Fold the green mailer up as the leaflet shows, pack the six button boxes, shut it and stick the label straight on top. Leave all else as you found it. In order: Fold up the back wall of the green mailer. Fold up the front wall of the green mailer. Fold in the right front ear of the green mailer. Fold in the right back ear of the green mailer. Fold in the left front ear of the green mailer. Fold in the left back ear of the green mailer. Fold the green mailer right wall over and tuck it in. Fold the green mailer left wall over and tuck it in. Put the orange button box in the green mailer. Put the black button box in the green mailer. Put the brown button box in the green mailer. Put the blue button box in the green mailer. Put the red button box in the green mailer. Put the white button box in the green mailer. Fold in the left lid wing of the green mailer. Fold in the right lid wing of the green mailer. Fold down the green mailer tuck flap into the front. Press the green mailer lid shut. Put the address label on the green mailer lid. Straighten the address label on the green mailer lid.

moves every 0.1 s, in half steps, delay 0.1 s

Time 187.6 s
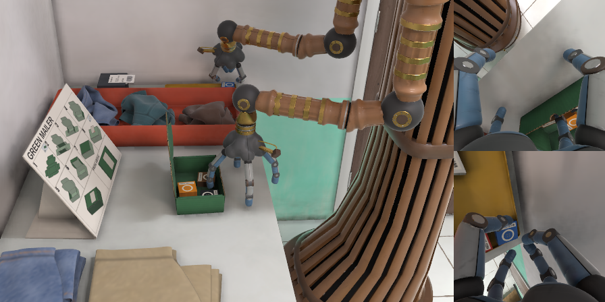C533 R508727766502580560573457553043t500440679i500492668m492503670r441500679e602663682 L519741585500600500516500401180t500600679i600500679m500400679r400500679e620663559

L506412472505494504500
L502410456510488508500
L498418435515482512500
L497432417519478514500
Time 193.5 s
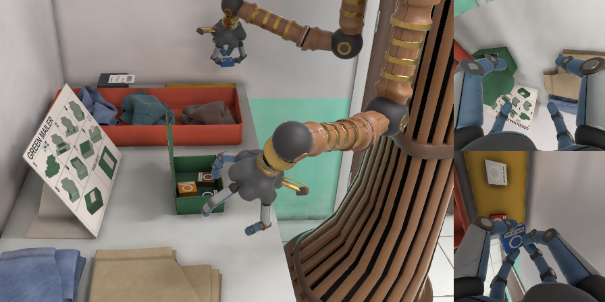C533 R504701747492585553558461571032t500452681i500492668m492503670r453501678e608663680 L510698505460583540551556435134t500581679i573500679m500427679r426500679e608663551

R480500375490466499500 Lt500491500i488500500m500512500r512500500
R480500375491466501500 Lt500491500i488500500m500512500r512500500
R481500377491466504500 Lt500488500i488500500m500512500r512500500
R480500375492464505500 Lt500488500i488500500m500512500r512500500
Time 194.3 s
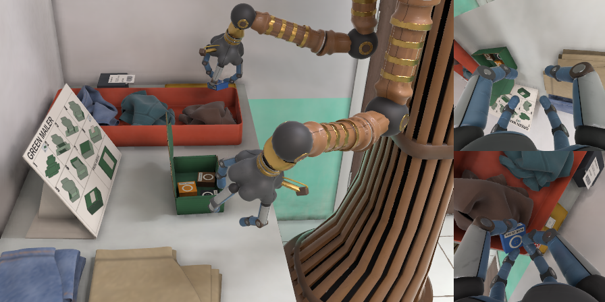C533 R494701694467588533517471594032t500452681i500492668m492503670r453501678e619662680 L510698505460583540551556435084t500557679i547500679m500453679r452500679e608663551

R491506375499464506500 Lt500488500i488500500m500512500r513500500
R497508376498466504500 Lt500488500i495500500m500505500r506500500
R501510376499468503500 Lt500488500i494500500m500506500r506500500
R506512375501468502500 Lt500494500i498500499m500502499r503500499
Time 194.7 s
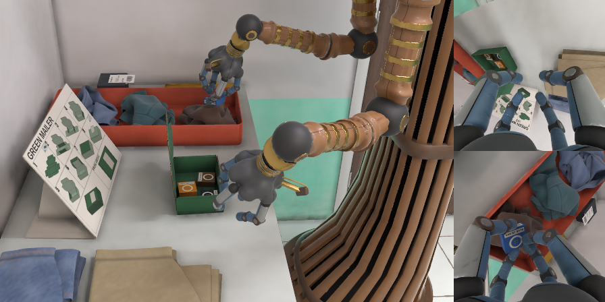C533 R491702661455587521490472595032t500452681i500492668m492503670r453501678e619662680 L510698505460583540551556435052t500540679i532500679m500468679r468500679e608663551

R506512375501468502500 Lt500494497i487500495m500513495r514500495
R506514375501468502500 Lt500498500i498500500m500502500r502500500
R506514375501466502500 Lt500497499i496500499m500504499r504500498
R504512376502466503500 Lt500488495i486500493m500514493r514500492
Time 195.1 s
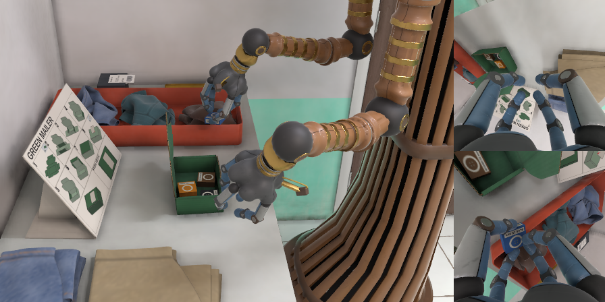C533 R492706633451586512468469590032t500452681i500492668m492503670r453501678e614663678 L510698505460583540551556435036t500531677i524500676m500476676r477500677e608663551

R504512376502468503500 Lt500500501i503500501m500497501r496500501
R501514379503468505500 Lt500500501i499500500m500501500r500500501
R485522384504470507500 Lt500496498i493500497m500507497r506500497
R466532391503472508500 Lt500501502i506500503m500494503r494500503
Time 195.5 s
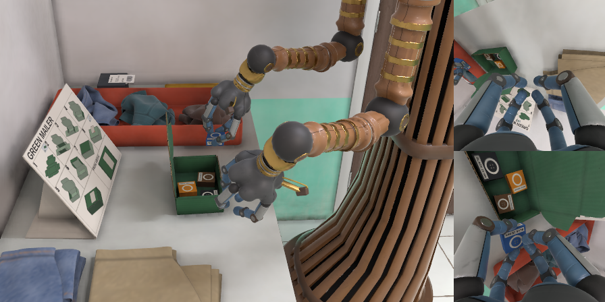C533 R492709604446584502448465578032t500452681i500492668m492503670r453501678e605663674 L510698505460583540551556435031t500528678i523500676m500477676r477500676e608663551

R440542406501474509500 Lt500502502
R424546425500478507500 Lr489500505
R433538451500484504500
R453526471500488504500
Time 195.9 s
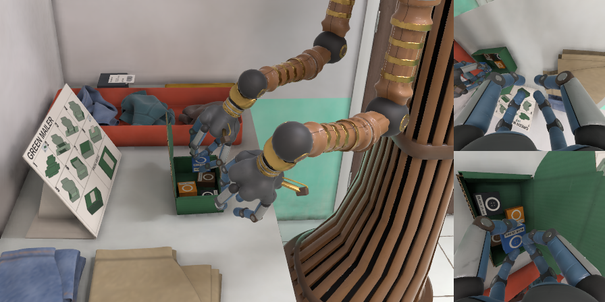C533 R480718582442581495437459566032t500452681i500492668m492503670r453501678e588661666 L510698505460583540551556435035t500528679i527500679m500473679r473500679e608663551

R478512488
hold
hold
hold
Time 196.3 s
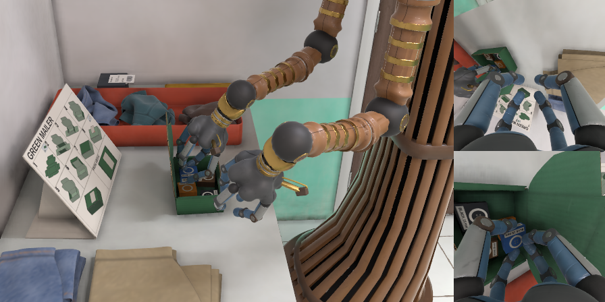C533 R473722577441580492434457562032t500452681i500492668m492503670r453501678e582660663 L510698505460583540551556435037t500529679i528500679m500472679r472500679e608663551

R498500504498500501500
hold
hold
L502496503
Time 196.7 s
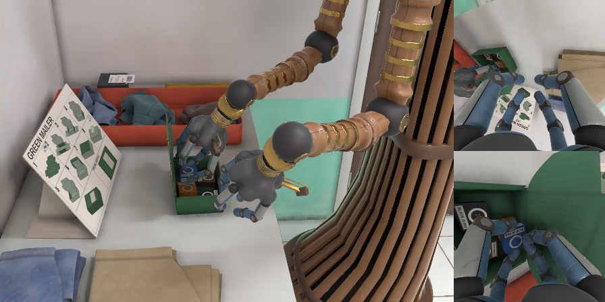C533 R473722577440580492434457562032t500452681i500492668m492503670r453501678e583660663 L510698505460583540551556435037t500529679i528500679m500472679r472500679e608663551

hold
hold
hold
R497512502500506500500
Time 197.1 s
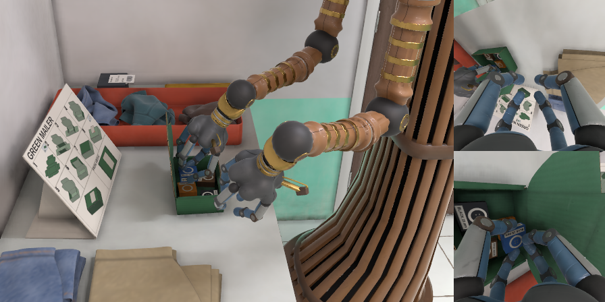C533 R473722577440580492434457562032t500452681i500492668m492503670r453501678e583660663 L510698505460583540551556435037t500529679i528500679m500472679r472500679e608663551

R491526501500510500500
R493532500500508500500
R497530499500506500500
R501518502
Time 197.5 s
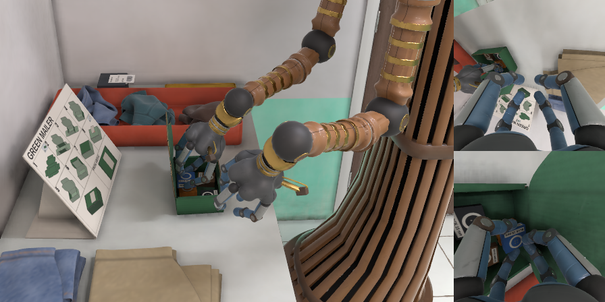C533 R471728577440580495438457566032t500452681i500492668m492503670r453501678e580659661 L510698505460583540551556435037t500529679i528500679m500472679r472500679e608663551

L502498503
hold
hold
hold
hold
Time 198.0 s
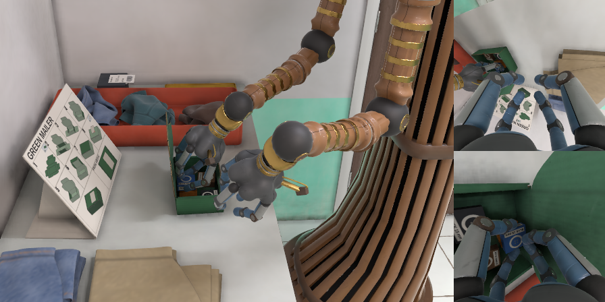C533 R471730577440580496439457566032t500452681i500492668m492503670r453501678e579659660 L510698505460583540551556435037t500529679i528500679m500472679r472500679e608663551

hold
R502498503
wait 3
Rt500483499r490500500
Rt500484498
Rt500485498r491501499
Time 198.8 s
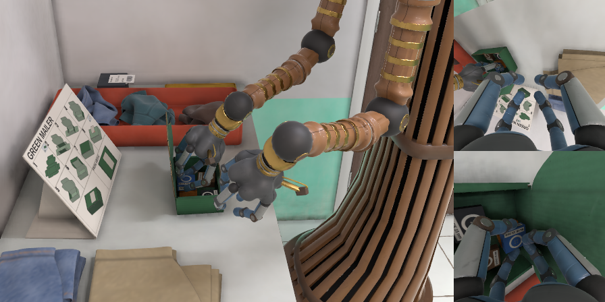C533 R471730578440580496439457566034t500449681i500492668m492503670r453500678e579659661 L510698505460583540551556435037t500529679i528500679m500472679r472500679e608663551

Rt500491499r489501500
Rt500501500r494500500
Rt500504500r497499501
R501498502t500506500
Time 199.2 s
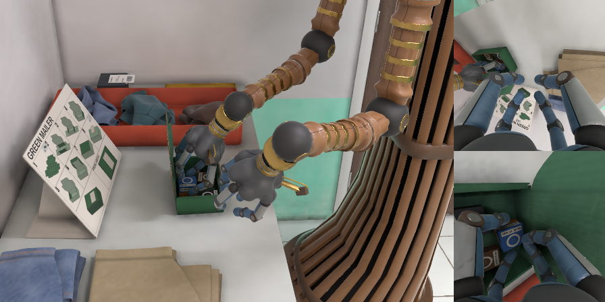C533 R471730578440580496439457566050t500433679i500492668m492503670r440501678e579659661 L510698505460583540551556435037t500529679i528500679m500472679r472500679e608663551

Rt500504500
hold
hold
hold
R507468503
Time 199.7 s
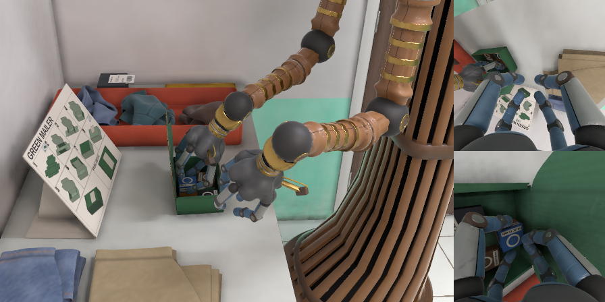C533 R471730578440580496439457566044t500440679i500492668m492503670r440500679e579659660 L510698505460583540551556435037t500529679i528500679m500472679r472500679e608663551

R516440506
R548436531499500498500
R580440558500500496500
R584446584501502494500
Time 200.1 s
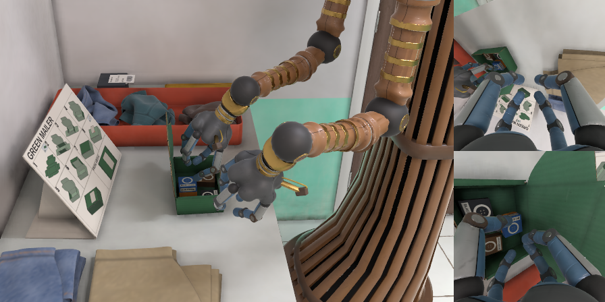C533 R479718582441581495438459566043t500440679i500492668m492503670r440500679e585660664 L509698505460583540551556435037t500529679i528500679m500472679r472500679e608663551

R568454599500502493500
R540466614499502491500
R513478625501502490500
R496486631501502490500
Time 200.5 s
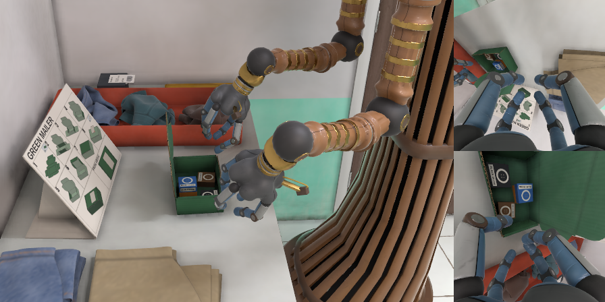C533 R491709605446584494436463567043t500440679i500492668m492503670r440500679e606663675 L510698505460583540551556435037t500529679i528500679m500472679r472500679e608663551

R487490632501502490500
R485490633502502489500
R488490633501502490500
R488490633501502490500
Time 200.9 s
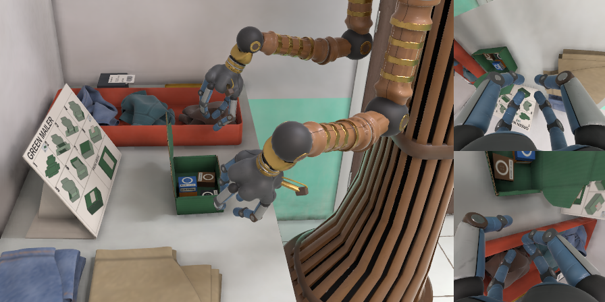C533 R488707630452588495433468567043t500440679i500492668m492503670r440500679e615663679 L509698505460583540551556435037t500529679i528500679m500472679r472500679e608663551

R490490632501502490500
R496492631501502490500
R504496633501500490500
R512496630501500490500
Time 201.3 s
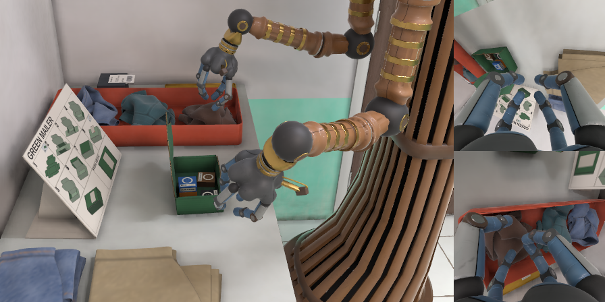C533 R486705663460591495431474568043t500440679i500492668m492503670r440500679e616663680 L510698505460583540551556435037t500529679i528500679m500472679r472500679e608663551

R518496631499502491500
R521498629500502493500
R523500628502502492500
R521500629502502492500
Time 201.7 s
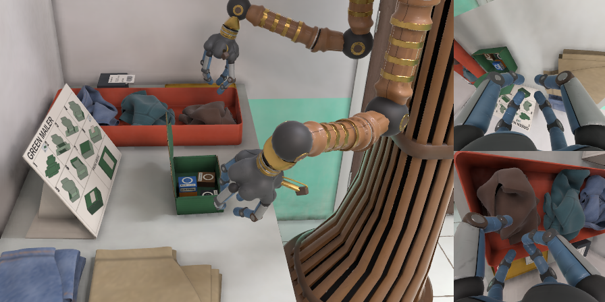C533 R490705692465594494430478568043t500440679i500492668m492503670r440500679e615663680 L510698505460583540551556435037t500529679i528500679m500472679r472500679e608663551

R521498629499502491500
R524500630499502491500
R523502628502502492500
R522516624501502490500
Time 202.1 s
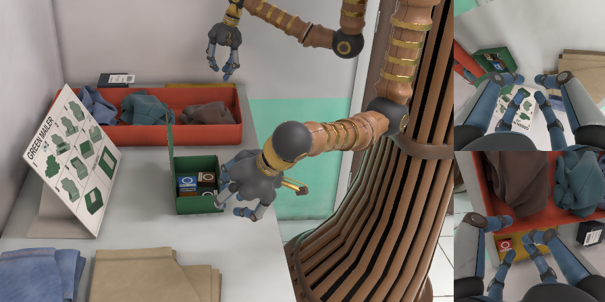C533 R495705721471596493429483569043t500440679i500492668m492503670r440500679e608663682 L510698506460583540551556435037t500529679i528500679m500472679r472500679e608663551

R520538613501502490500
R513576580502500489500
R506602543503500491500
R502592518503502493500
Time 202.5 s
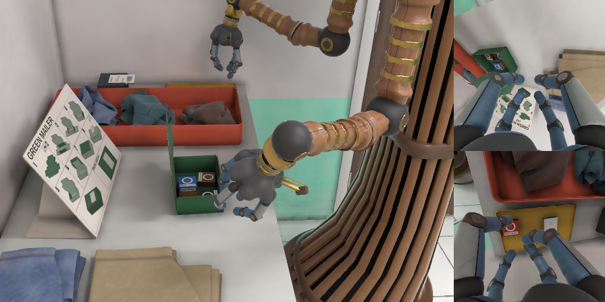C533 R498718742478597493428489569043t500440679i500492668m492503670r440500679e597663685 L510698506460583540551556435037t500529679i528500679m500472679r472500679e608663551

R502564503504502495500
R502532499
R501510497503500501500
R501500497
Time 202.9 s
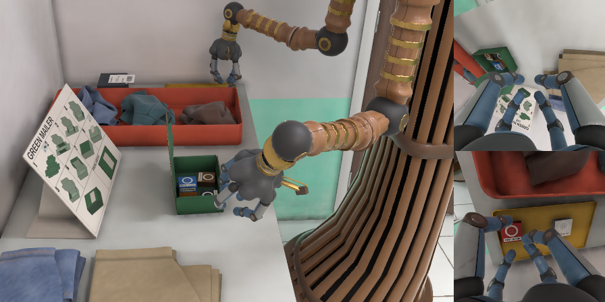C533 R499730743481598494428490569043t500440679i500492668m492503670r440500679e595663685 L510698506460583540551556435037t500529679i528500679m500472679r472500679e608663551

hold
hold
hold
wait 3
R503514501
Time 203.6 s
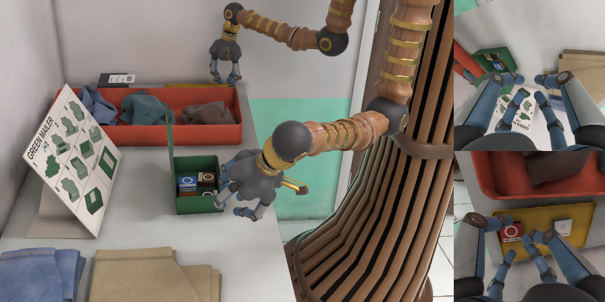C533 R498730743481598495428490569043t500440679i500492668m492503670r440500679e596663685 L510698506460583540551556435037t500529679i528500679m500472679r472500679e608663551

R501528502
R499530503500498500500
R499528503
R501522502
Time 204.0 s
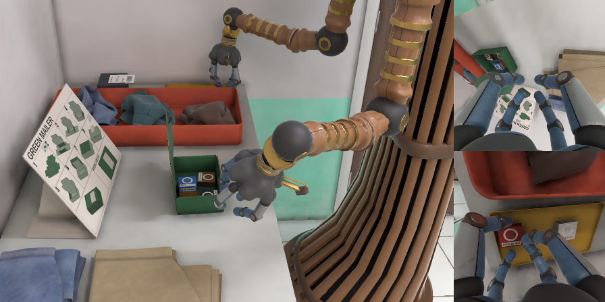C533 R498736744481598494427490568043t500440679i500492668m492503670r440500679e595663685 L510698506460583540551556435037t500529679i528500679m500472679r472500679e608663551

R503516501
R503508501
hold
hold
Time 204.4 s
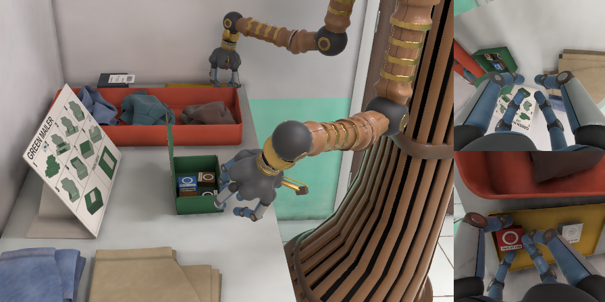C533 R498739744481598494427490568043t500440679i500492668m492503670r440500679e595663685 L510698506460583540551556435037t500529679i528500679m500472679r472500679e608663551

Rt500513500r510500500
hold
Rr510500500
Rr506500500
Rt500503499r509499500
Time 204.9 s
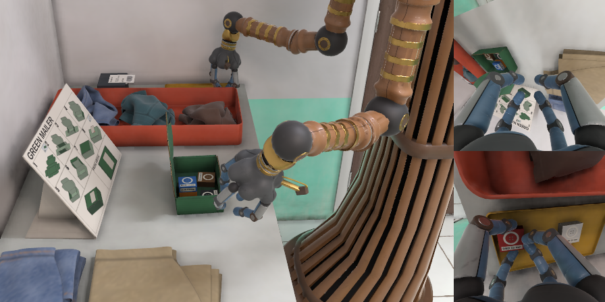C533 R498739744481598494427490568032t500451679i500492668m492503670r448500679e595663685 L510698506460583540551556435037t500529679i528500679m500472679r472500679e608663551

Rt500504499r510498500
Rt500506498r511497499
Rt500507498r512496498
Rt500509497r513495496
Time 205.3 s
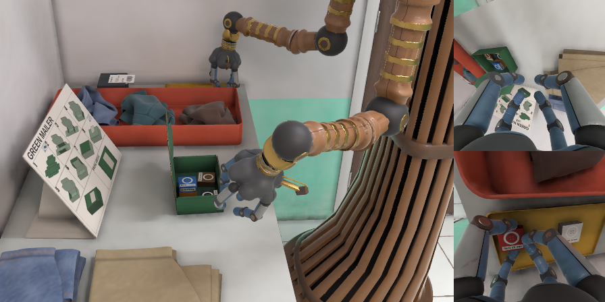C533 R498739744481598495427490568031t500452679i500492668m493503670r451501680e595663685 L510698506460583540551556435037t500529679i528500679m500472679r472500679e608663551

Rt500510497r512494496
hold
hold
R502472499t500500501r502499498
R502440499r503498497
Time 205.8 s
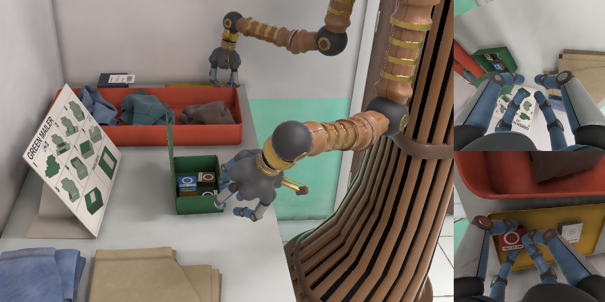C533 R498738744481598494427490568031t500453679i500492668m493503670r451501680e595663685 L510698506460583540551556435037t500529679i528500679m500472679r472500679e608663551

R502406499499500503500t500501500r503496497
R502380496499500506500t500503498r505495497
R503372486499500506500t500506497r507494498
R501380468497500507500t500508496r509494499
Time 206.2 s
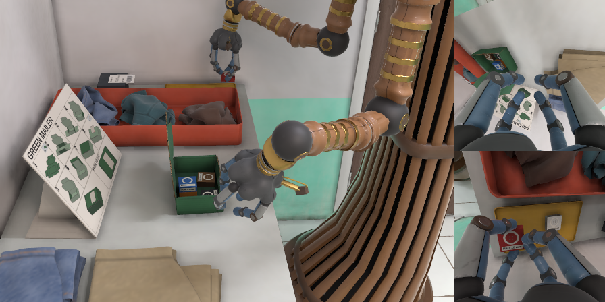C533 R498716743478597495428487568032t500451679i500492668m492503670r451500678e596663685 L510698506460583540551556435037t500529679i528500679m500472679r472500679e608663551

R497406433497498507500
R495438399497498507500
R493468381495498508500t500500501r503499500
R492490372494498506500t500500502r506499499
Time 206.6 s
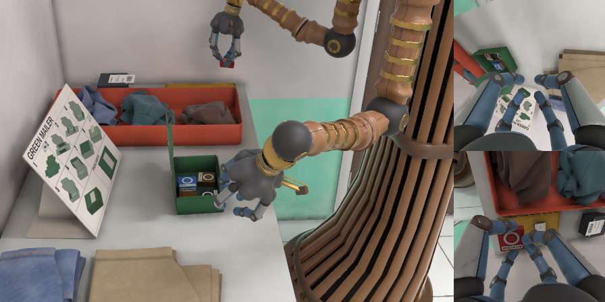C533 R497699729473596494428484568030t500453677i500492668m492503670r450500679e601663683 L510698506460583540551556435037t500529679i528500679m500472679r472500679e608663551

R491500368494498506500t500500503r508499499
R491500368495496508500t500503502r510497498e549498499
R492500369497496509500t500506500r511496497
R492500369495498508500t500509497r509494497
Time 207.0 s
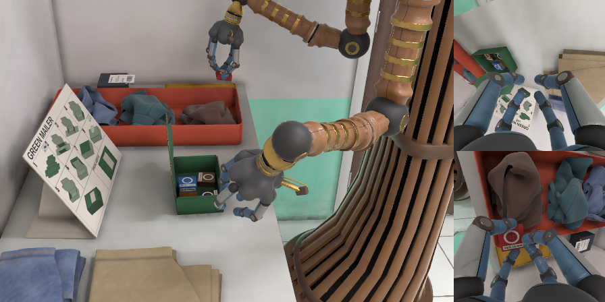C533 R495697700469595491428482568033t500450681i500492668m492503670r453502679e613663681 L510698505460583540551556435037t500529679i528500679m500472679r472500679e608663551

R491500371495498508500
R492500369495498508500
R495502370494498506500t500502496r498496500
R495506370t500502495r497494500
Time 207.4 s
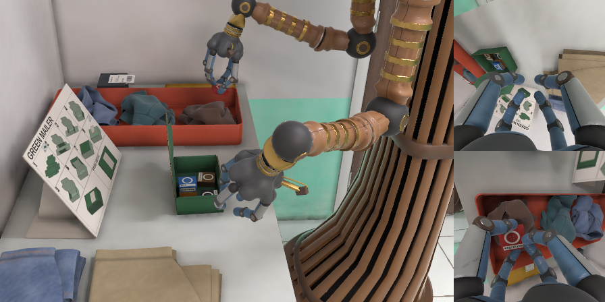C533 R493698671464593489429480567031t500452680i500492668m492503670r453502679e618662681 L510698505460583540551556435037t500529679i528500679m500472679r472500679e608663551

R498510371497496499500t500502495r498492499
R502514373498496497500t500505496r502492499
R503516375497496495500t500507498r507494498
R505518374497496492500t500509501r512497497
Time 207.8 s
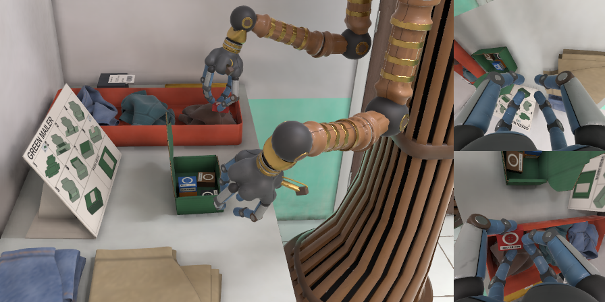C533 R492701638465593487427482566031t500453675i500492668m492503670r447497679e613663680 L510698505460583540551556435037t500529679i528500679m500472679r472500679e608663551

R507520374499498491500
R507518374497498492500
R506518375497496492500t500497502r509502499
R504520376497496492500t500495502r513502498
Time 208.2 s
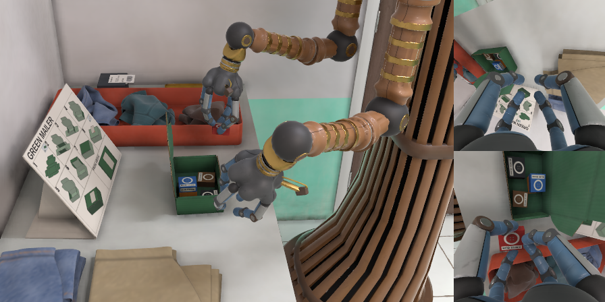C533 R493705609471595486425487565028t500455678i500492668m492503670r448500679e601663675 L510698505460583540551556435037t500529679i528500679m500472679r472500679e608663551

R498526378497498492500t500494502r513501498
R491536382496498491500t500498500r512497497
R474552393496496491500t500504497r507494498
R460564412496496491500t500510495r501491499
